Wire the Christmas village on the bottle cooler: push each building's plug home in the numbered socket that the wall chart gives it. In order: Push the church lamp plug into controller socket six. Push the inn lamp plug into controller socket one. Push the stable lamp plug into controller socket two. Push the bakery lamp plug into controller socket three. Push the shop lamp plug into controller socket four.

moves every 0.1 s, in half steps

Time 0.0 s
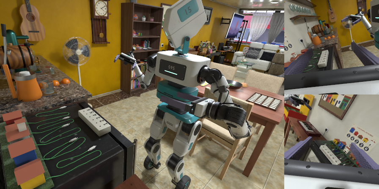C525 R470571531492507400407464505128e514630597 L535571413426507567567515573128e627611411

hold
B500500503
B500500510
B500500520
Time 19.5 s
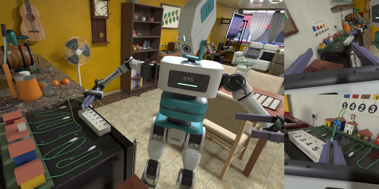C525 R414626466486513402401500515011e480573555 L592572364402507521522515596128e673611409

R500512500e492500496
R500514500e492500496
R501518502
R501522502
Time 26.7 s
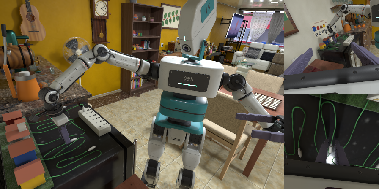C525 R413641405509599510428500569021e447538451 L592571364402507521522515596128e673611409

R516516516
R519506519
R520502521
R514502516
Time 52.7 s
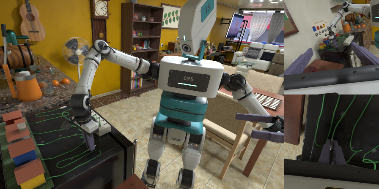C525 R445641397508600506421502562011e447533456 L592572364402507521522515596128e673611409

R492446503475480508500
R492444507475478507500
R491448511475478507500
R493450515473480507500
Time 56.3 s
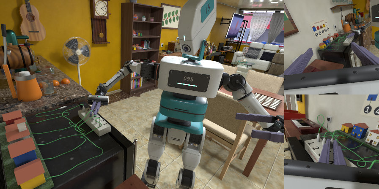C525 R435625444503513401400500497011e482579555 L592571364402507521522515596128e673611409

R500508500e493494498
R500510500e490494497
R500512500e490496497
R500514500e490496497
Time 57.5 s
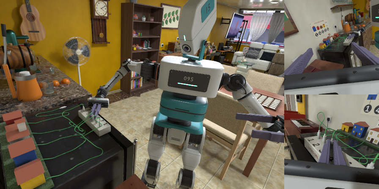C525 R435629444503511401400499497011e477577553 L592572364402507521522515596128e673611409

R500502500e493488498
Re496490499
hold
hold
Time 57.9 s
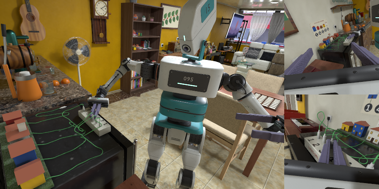C525 R435629444503513401400499497011e476575553 L592571364402507521522515596128e673611409

R500502500500500500510
hold
hold
hold
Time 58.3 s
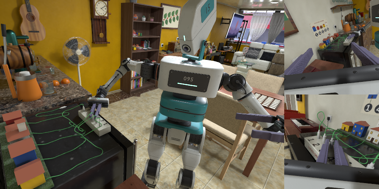C525 R435629444503513401400500497021e476575553 L592571364402507521522515596128e673611409

hold
hold
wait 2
R499492509509500497500
R499484515517500494500
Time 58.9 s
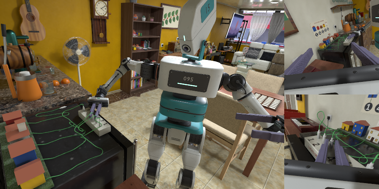C525 R435628445503515401400501497021e476572553 L592571364402507521522515596128e673611409

R496474520525500492500
R493464522532500489500
R487458517534500488500
R482458515534500488500
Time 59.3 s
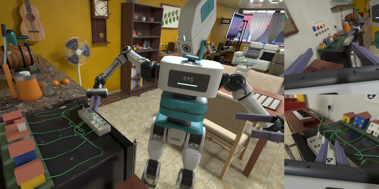C525 R433621449505537407400508498021e475550551 L592571364402507521522515596128e673611409

R474458515535502490500
R463460517535506492500
R455464517533508493500
R448466520533508493500
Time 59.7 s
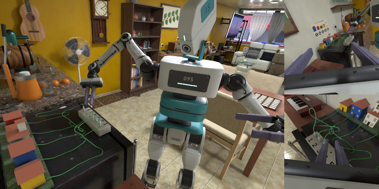C525 R425612453505561421401515505021e473527541 L592571364402507521522515596128e673611409

R439472525534510495500
R434478529532514495500
R429484533530518496500
R426490536530518496500e475462426
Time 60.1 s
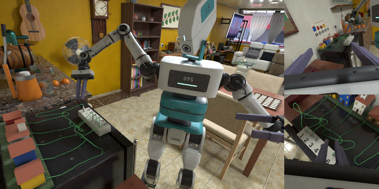C525 R411606459501579439403516519021e469514526 L592571364402507521522515596128e673611409

R424496539530518494500
R422502539530520494500
R423510541530522494500
R426514542528524495500
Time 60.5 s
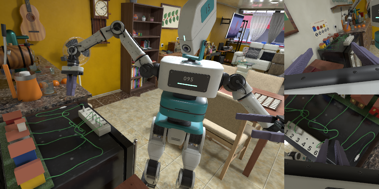C525 R394606468497591459408514537021e461511510 L592571364402507521522515596128e673611409

R428518544528524495500
R430522543528524495500
R436528541528524495500
R440532540527524493500
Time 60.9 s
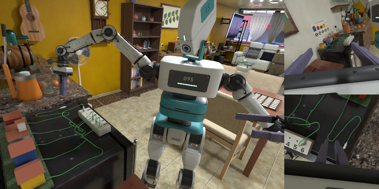C525 R379611477497598480417509555021e451518497 L592571364402507521522515596128e673611409

R447534535525526493500
R454538533523526494500
R463542527520520495500
R472544522515514495500
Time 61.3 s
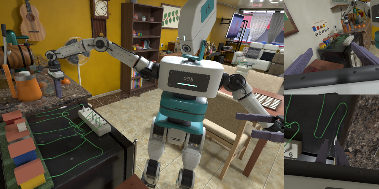C525 R369620484500600497429502570021e441533488 L592571364402507521522515596128e673611409

R484540516508508497500
R492532509503502501500
R497516503
Re500498494
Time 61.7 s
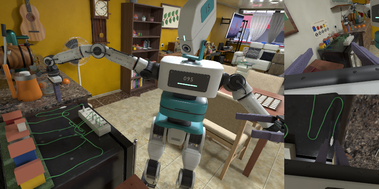C525 R367626486502600501431500573021e438540487 L592571364402507521522515596128e673611409

hold
hold
R501516502503500497500
R501536504506500494500
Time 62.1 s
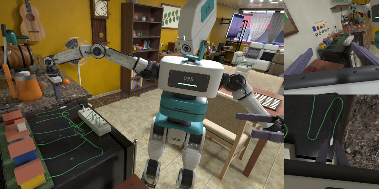C525 R367627486502600502431500572021e438541486 L592571364402507521522515596128e673611409

R504556507508500491500
R508562512509500489500
R510552516508500491500
R509540514505500496500
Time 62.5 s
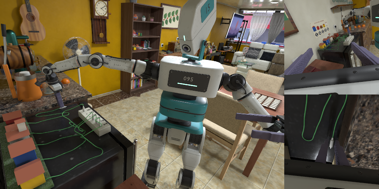C525 R368640488510599509431500572021e435555484 L592571364402507521522515596128e673611409

R506526506
R503516503
R500508500
R500506500
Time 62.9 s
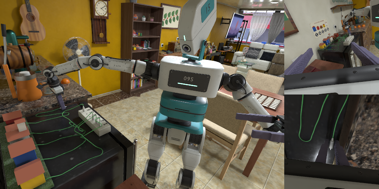C525 R369643489510599509431500572021e435556484 L592571364402507521522515596128e673611409

hold
hold
R500506500499500498479
hold
hold
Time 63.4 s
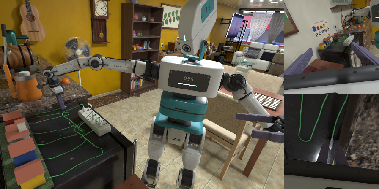C525 R369643490510599509431500572012e434557484 L592571364402507521522515596128e673611409

hold
hold
hold
R502490493492498503500
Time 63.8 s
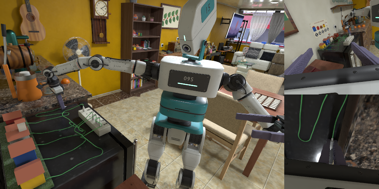C525 R369643489510599509431500572011e434557484 L592572364402507521522515596128e673611409

R501472489485494505500
R504456488482490508500
R509452489480490509500e517426519
R510448486477490508500
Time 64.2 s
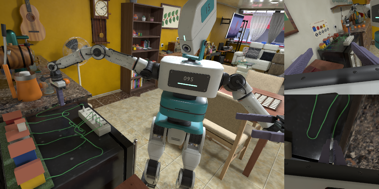C525 R370634487503600494426506567011e437542489 L592571364402507521522515596128e673611409

R516442480474488511500
R527442474468486513500
R537444473467486514500
R542450469468486513500
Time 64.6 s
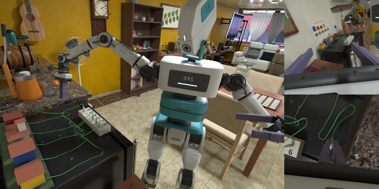C525 R376622481495595471419513557011e446526499 L592571364402507521522515596128e673611409

R548454467468486511500
R553458465468486511500
R557464464468486513500e551474563
R560470460468484513500e549484564
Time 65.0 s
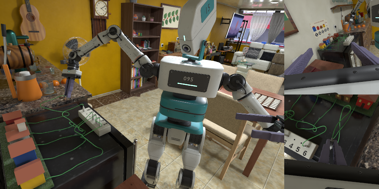C525 R388613474490585448412516544011e457517513 L592571364403507521522515596128e673611409

R562474460466484512500e547498569
R563480462466486512500
R565486463468486513500
R565490461468484513500
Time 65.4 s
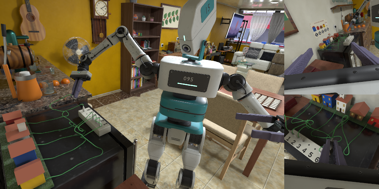C525 R403609465489568427406516530011e468519529 L592571364403507521522515596128e673611409

R563494462468484513500e529540560
R560500467468484513500e523548555
R559506469468486513500e519562555
R555512469467486514500e513574551
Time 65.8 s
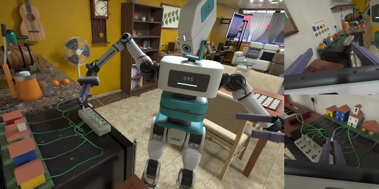C525 R416610458491547412402512516011e474530543 L592571364403507521522515596128e673611409

R552518472468484513500e506582542
R546522474468484513500e499588534
R539528478468486513500
R532534483470486512500
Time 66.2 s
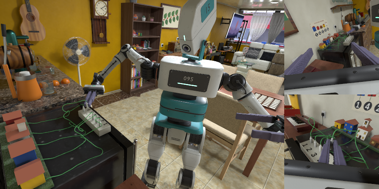C525 R426615452498523403400504503011e474549551 L592571364403507521522515596128e673611409

R525540487478488510500
R516540490486492507500
R509534495
R506526498
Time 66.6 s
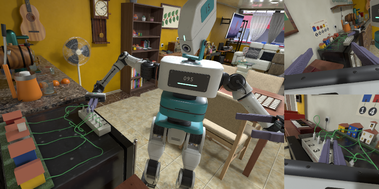C525 R429623451503513401400500497011e471563551 L592571364403507521522515596128e673611409

hold
R500504500500500500500
hold
hold
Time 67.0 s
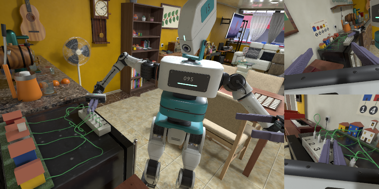C525 R429624451503513401400500497011e471564551 L592571364402507521522515596128e673611409

R496502501
R492504503
R494506502
R498508501
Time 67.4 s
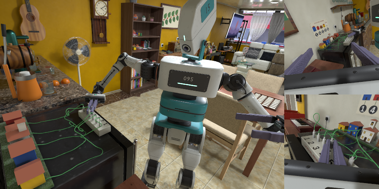C525 R428626451503513401400500497011e470565550 L592571364402507521522515596128e673611409

R500510500
R500510500
R500512500
R498514501
